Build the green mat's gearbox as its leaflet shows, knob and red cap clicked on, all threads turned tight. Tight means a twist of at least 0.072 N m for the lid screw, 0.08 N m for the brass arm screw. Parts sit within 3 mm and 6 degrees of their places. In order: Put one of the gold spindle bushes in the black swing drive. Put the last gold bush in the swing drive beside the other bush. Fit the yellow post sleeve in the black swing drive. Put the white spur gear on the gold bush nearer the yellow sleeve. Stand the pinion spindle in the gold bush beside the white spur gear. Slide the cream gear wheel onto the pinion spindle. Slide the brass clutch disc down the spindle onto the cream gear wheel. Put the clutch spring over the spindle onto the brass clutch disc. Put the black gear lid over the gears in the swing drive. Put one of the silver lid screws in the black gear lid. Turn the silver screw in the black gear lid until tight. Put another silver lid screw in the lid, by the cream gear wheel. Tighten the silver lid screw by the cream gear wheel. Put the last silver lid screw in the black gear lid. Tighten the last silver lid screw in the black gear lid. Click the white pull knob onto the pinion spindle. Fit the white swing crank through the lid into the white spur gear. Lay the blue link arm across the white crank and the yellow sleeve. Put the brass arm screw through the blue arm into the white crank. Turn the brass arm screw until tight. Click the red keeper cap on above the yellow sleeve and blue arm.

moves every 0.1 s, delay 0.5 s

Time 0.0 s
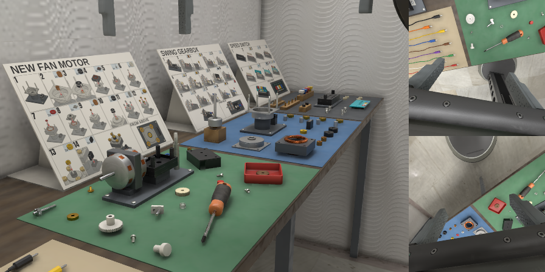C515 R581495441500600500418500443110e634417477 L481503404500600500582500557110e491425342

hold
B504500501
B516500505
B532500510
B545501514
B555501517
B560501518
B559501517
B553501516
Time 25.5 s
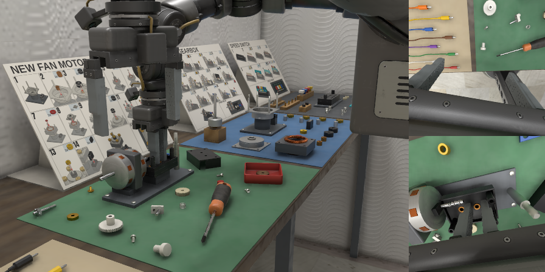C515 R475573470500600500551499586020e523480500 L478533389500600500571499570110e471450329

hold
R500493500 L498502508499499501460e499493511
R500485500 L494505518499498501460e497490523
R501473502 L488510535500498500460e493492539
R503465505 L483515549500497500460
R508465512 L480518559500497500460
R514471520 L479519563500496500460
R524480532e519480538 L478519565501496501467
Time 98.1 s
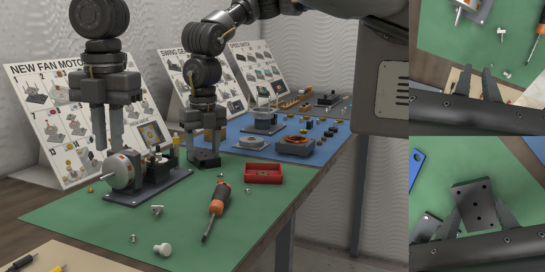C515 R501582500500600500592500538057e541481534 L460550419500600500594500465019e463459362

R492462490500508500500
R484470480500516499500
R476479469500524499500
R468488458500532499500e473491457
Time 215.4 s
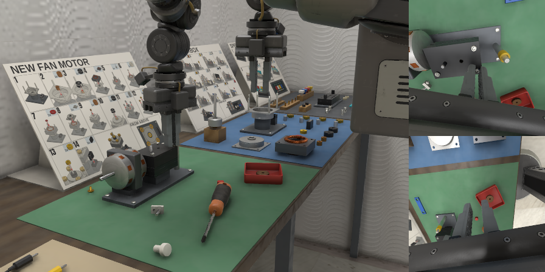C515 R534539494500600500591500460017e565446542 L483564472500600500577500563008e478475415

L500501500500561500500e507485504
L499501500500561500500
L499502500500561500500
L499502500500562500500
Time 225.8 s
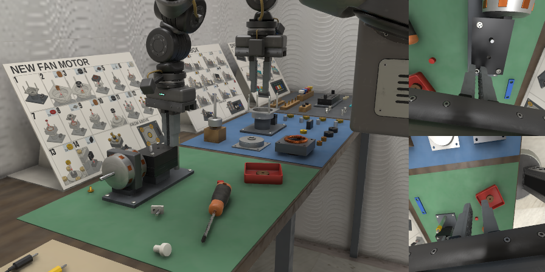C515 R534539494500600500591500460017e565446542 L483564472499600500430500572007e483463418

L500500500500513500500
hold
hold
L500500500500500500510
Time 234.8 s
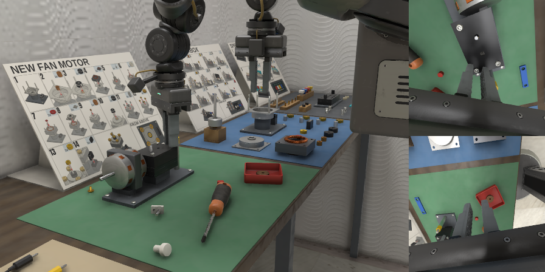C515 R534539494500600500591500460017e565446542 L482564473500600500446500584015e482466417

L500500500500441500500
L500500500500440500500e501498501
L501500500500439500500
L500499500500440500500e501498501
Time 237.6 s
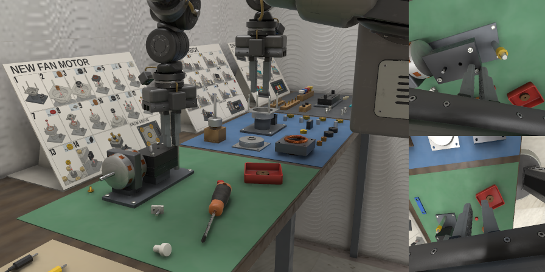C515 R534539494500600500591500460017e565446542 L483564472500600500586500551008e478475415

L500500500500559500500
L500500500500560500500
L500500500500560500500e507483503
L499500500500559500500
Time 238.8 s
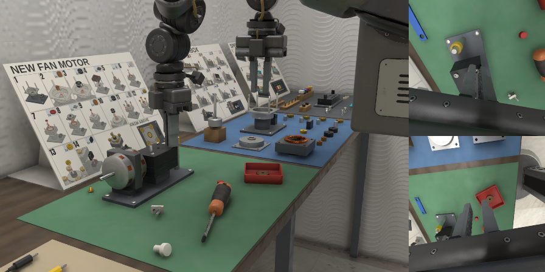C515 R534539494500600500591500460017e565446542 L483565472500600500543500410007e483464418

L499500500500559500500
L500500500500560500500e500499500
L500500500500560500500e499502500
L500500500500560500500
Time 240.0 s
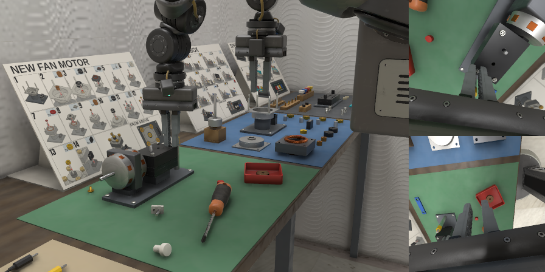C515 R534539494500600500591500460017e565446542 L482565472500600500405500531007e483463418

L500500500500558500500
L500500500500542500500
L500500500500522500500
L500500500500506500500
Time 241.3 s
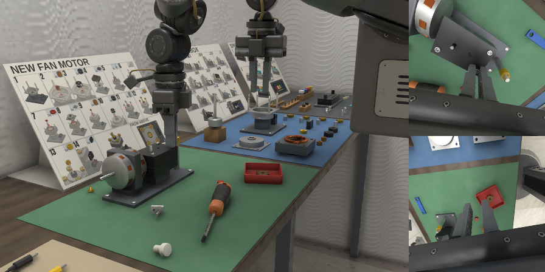C515 R534539494500600500591500460017e565446542 L482565472500600500520500598007e485461419

L500499500500441500500
L500500500500439500500
L500500499500439500500
L500500499500438500500
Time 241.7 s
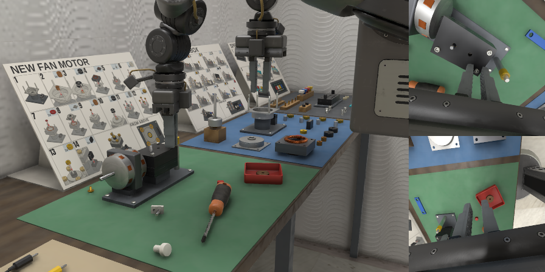C515 R534539494500600500591500460017e565446542 L482565472500600500518500598014e485461419

L500500500500439500500
L500500500500438500500
L500500500500439500500
L500500500500439500500e497507498
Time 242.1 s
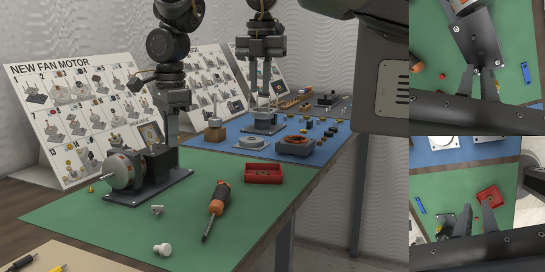C515 R534539494500600500591500460017e565446542 L482564473500600500451500587014e482466417

L500500500500439500500e500502501
L500500500500439500500e501498501
L501500500500438500500e501498501
L501500500500438500500e501499501
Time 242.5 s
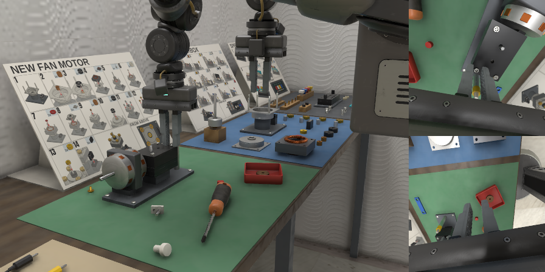C515 R534539494500600500591500460017e565446542 L482564472500600500403500525014e479472415

L500499500500438500500e501498501
L500500499500438500500
L500500499500438500500e500500500
L500501500500439500500e500501500
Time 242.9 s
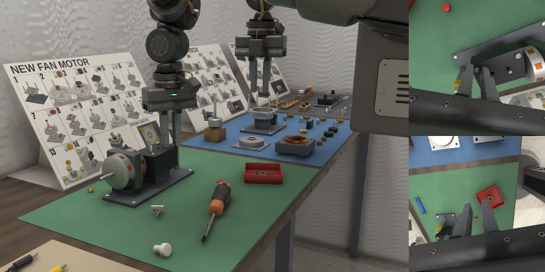C515 R534539494500600500591500460017e565446542 L482564472500600500414500448014e478474415

L500499500499439500500e502498502
L501499500500438500500e501499501
L500500500500439500500e500500500
L500500500500438500500e500500500
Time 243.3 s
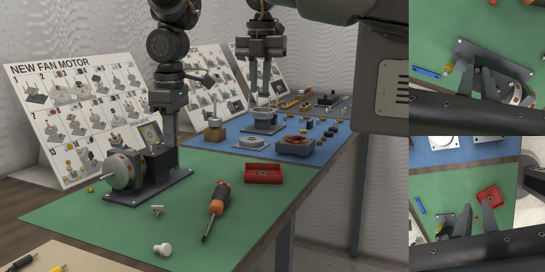C515 R534539494500600500591500460017e565446542 L482564473500600501478500402014e478474415

L500500500500439499500e500503501
L500500500500438500500e501499501
L500500500500438500500e500500500
L500500500500438500500e501498501
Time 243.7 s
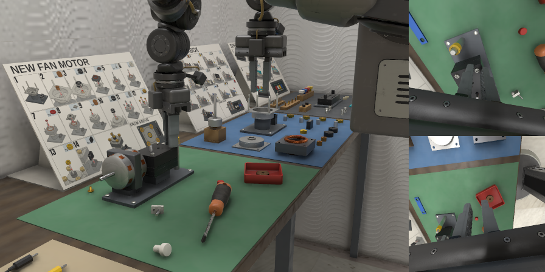C515 R534539494500600500591500460017e565446542 L483564472500600500554500416014e478474415

L501500500500439500500
L500500499500446500500
L500500499500467500500
hold
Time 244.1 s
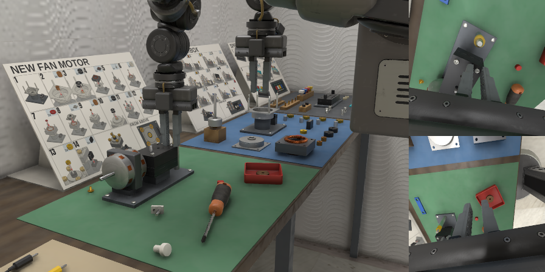C515 R534539494500600500591500460017e565446542 L482565472500600500598500480014e478474415

hold
L501500500500500500486
hold
hold
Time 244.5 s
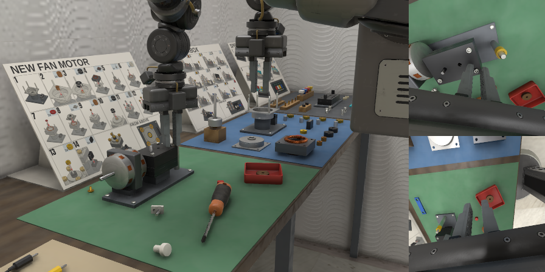C515 R534539494500600500591500460017e565446542 L483564473500600500584500555014e478476415

hold
hold
hold
hold
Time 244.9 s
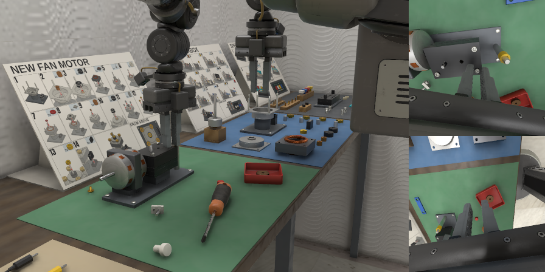C515 R534539494500600500591500460017e565446542 L483565472500600500576500564014e478477415

hold
L500500500500511500500e501494500
L500500500500524500500
L500500500500540500500
L500500500500549500500
L500500500500555500500e505486502
L500500500500556500500
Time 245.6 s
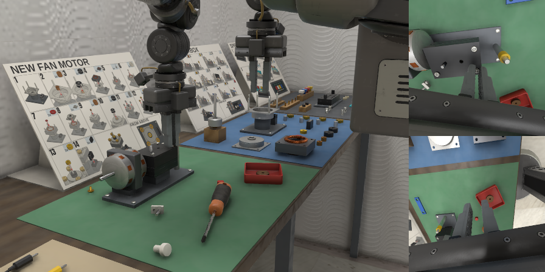C515 R534539494500600500591500460017e565446542 L483565472500600500577500564008e478477415

L500500500500556500500
L500500500500557500500e507485504
L500500500500556500500
L500500500500556500500
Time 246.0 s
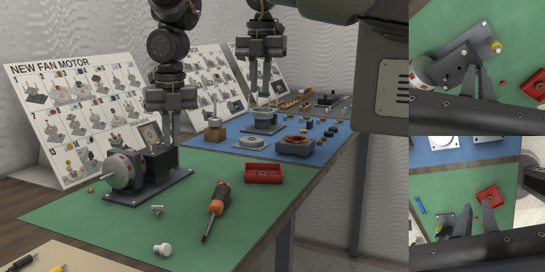C515 R534539494500600500591500460017e565446542 L483565472500600500599500517008e478473415

L500500500500556501500
L500500500500557500500e504493502
L500500500500557500500e500499499
L500500500500557500500
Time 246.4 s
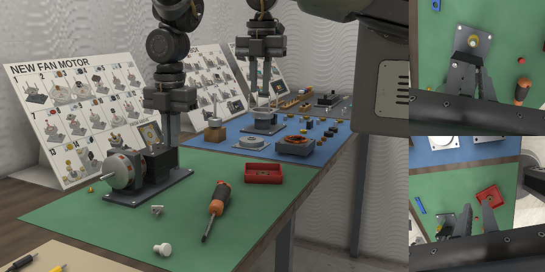C515 R534539494500600500591500460017e565446542 L483565472500600500584500446008e481468416

L500500500501557500500e499500499
L500500500501556500500e499501500
L500500500500556500500e499501499
L500500500500556500500e499501499
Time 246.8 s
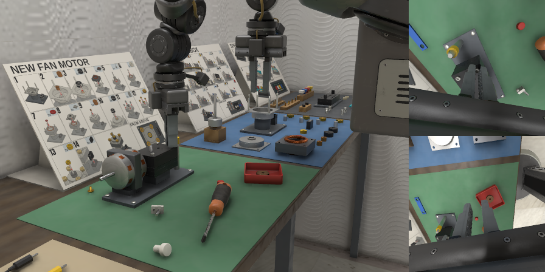C515 R534539494500600500591500460017e565446542 L483565472500600500527500404008e483464418

L500500500500552500500
L500500500500548500500e500500500
L500500500500544500500
L500500500500544500500e499501499
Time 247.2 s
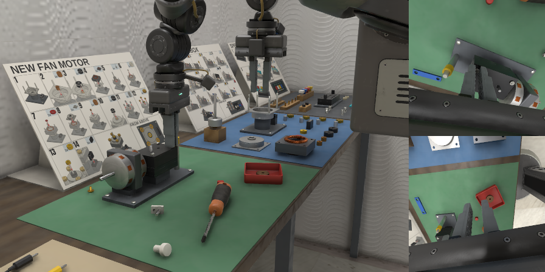C515 R534539494500600500591500460017e565446542 L483565472500600500455500411008e483464418

L500500500500544500500
L500500500500492500500e500500500
hold
hold
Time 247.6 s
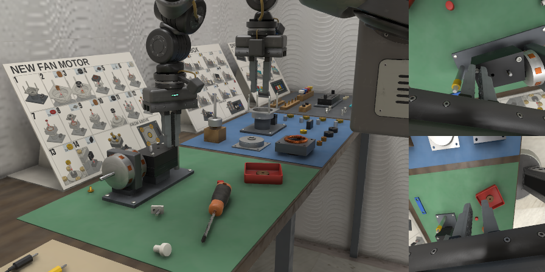C515 R534539494500600500591500460017e565446542 L483565472500600500409500458008e483463418

hold
hold
L500500500500518500500e498503499
L500500500500537500500
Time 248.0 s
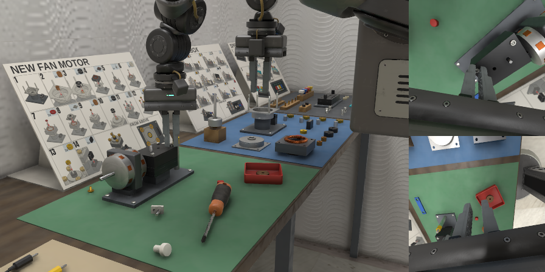C515 R534539494500600500591500460017e565446542 L483565472500600500402500479007e484463418

L500500500500549500500e499501499
L500500499500551500500e499501499
L500500499500552500500e499501499
L500500500500549500500e500500500
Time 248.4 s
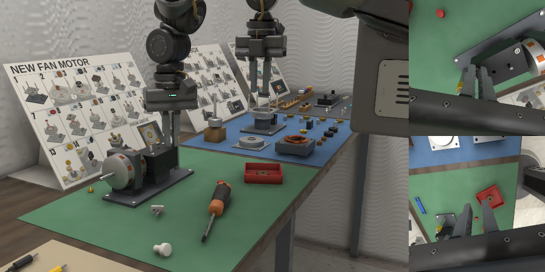C515 R534539494500600500591500460017e565446542 L483565472500600500404500471007e484463418

L500500500500534500500
hold
hold
hold
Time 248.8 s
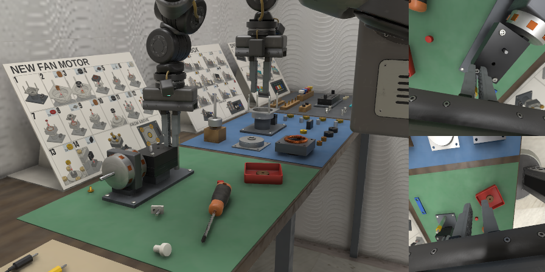C515 R534539494500600500591500460017e565446542 L483565472500600500405500531008e483464418

L500500500500500500510
L500500500500500500509
hold
hold
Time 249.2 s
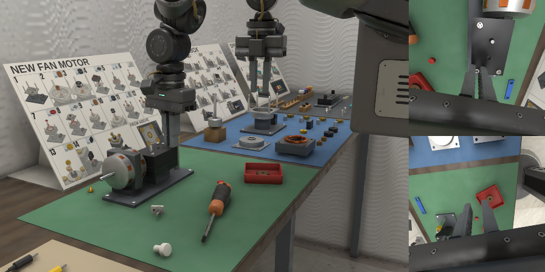C515 R534539494500600500591500460017e565446542 L483565472500600500424500565007e483463418

hold
hold
hold
hold
R493499495497500502511 L500489498500499500500
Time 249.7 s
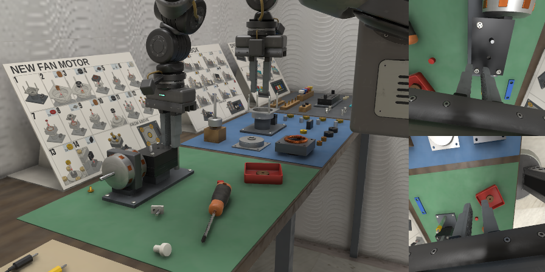C515 R534539494500600500591500460017e565446542 L482565472500600500424500565016e483463418

R483498489494500506500 L500480492500495500506
R466496479488500511500 L500483475500485500500
R453494470483500515500 L500497455500473500500
R441492464479500518500 L499509440500465500500
R437491462478500520500e497529512 L499514435500462499500
R438490463478500520500 L500515433500461499500
R443490466479501520500 L500515433500460499500
R456492473484501516500 L501514433499459500500e479510446
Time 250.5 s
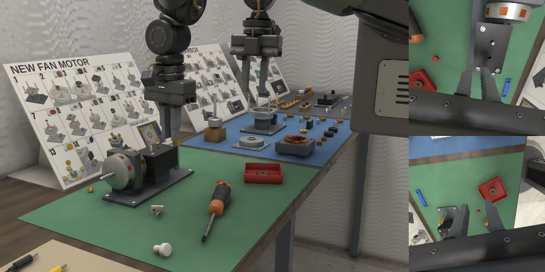C515 R529538491493600493591503460028e565448543 L483560469499600500419499559016e482459414

R469494482489501511500 L501515433499459500500e483510446
R484496490494500506500 L500515433499460500500e486510445
R494498496 L500515434500461500500e489513443
L500514435500461500500e492513440
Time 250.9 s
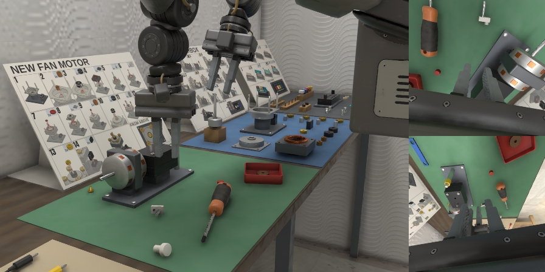C515 R506535478471590467589514458028e564458547 L482564446500600500401500515022e469462395

L501514439500463500500e495518439
L501510453499472499500e498520451
L500507469499482499500e500517466
L500503485499491500500
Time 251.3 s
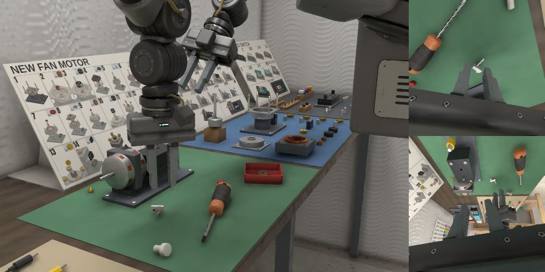C515 R493533470457578454586520454028e561467549 L482570421500600500407500463022e462466374

L500502494
hold
L500500500500500500500
hold
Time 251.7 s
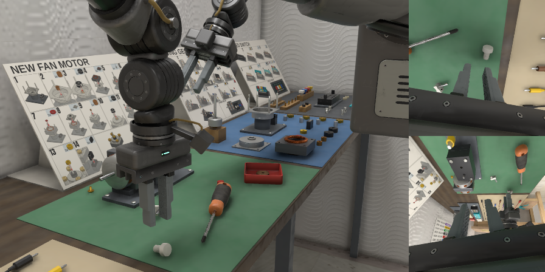C515 R493533470457577454586521454028e561468549 L482575398500600501434500425022e459473352

L500506500
L500517502
L500524502500501500500
L500522502
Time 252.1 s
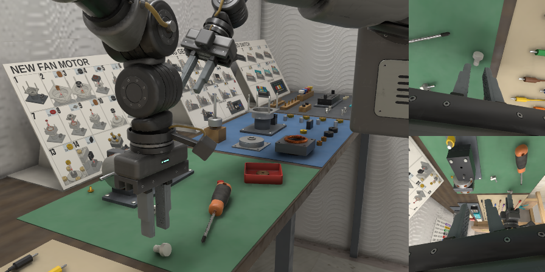C515 R493533470457577454586521454028e561468549 L481576394500600500440500420022e459475347

L500515500
L500507500500500500500
hold
L501500500
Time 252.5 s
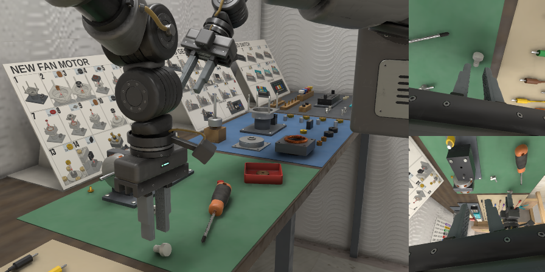C515 R493533470457577454586521454028e561468549 L481578394500600500440500420022e459477348

hold
L500500500500500500478
hold
hold
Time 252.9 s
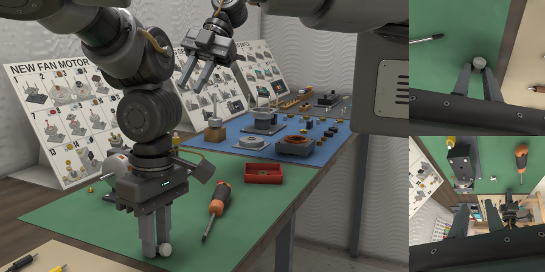C515 R492533470457577454586521454028e561468549 L481584395500600500439500420022e458482349

hold
hold
hold
hold
hold
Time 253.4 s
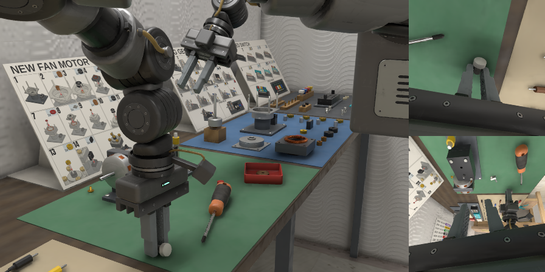C515 R492533470457577454586521454028e561468549 L481584395500600500439500421010e458482349

L501487511503492499500
L502474525507483498500
L503465544511471495500e502481504
L505466556514463492500e501484505
L505466564516458489500e501489508
L505466565516457487500e500493507
L505465564516457484500e500497508
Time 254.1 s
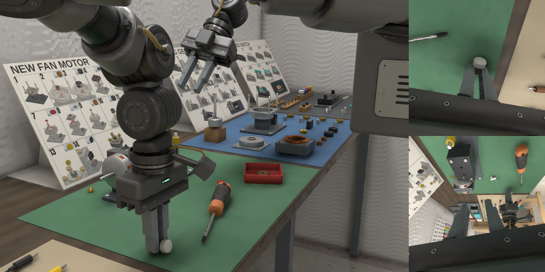C515 R492533470457577454586521454028e561468549 L481582397501600502444502417010e458482349

L505464564516458481500e500499509
L505464564515459479500
L504465564514461477500
R500500500 L504466562513463475500
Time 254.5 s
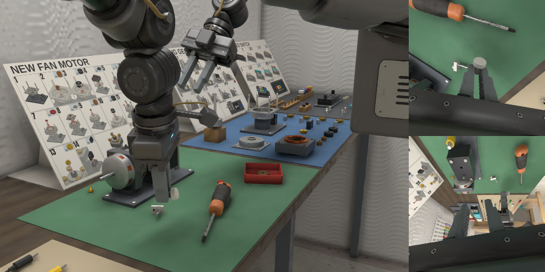C515 R493533470457577454586521454028e561468549 L483569418506598521489522403010e459476351

L504468558512466475500
L504474544510474480500
L503482530507483485500
L501491515504492492500
